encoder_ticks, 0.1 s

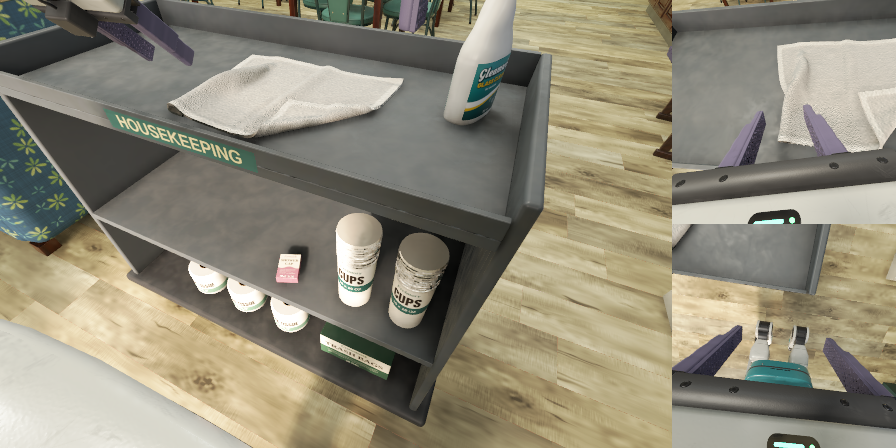R joints 156 -4 -122 61 -19 101 -128, 372 21 1088, 0 0 -100, 0 -100 0, 128. L joints 143 88 -117 106 -101 75 28, 518 506 957, 70 12 -71, 16 -99 0, 60. Torso joints 170. Camera 142 35 1140, 62 30 -72, 43 -90 0
3817,2005,656,2747,1833,3198,591,128,3675,3044,718,3254,894,2896,2364,60,170

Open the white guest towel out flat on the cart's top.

3817,2005,655,2748,1833,3198,591,128,3648,3066,709,3248,894,2853,2323,39,170
